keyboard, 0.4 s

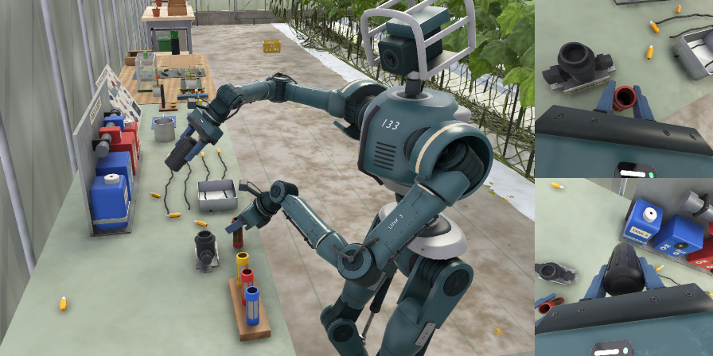R -246 534 1350, -66 75 -10, -55 -38 75, 51. L -101 723 1232, -69 66 31, 41 0 91, 29. Base. Camera 792, 0 42 91, 100 0 0

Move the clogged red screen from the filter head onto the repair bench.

R> x9 L> f5 x5
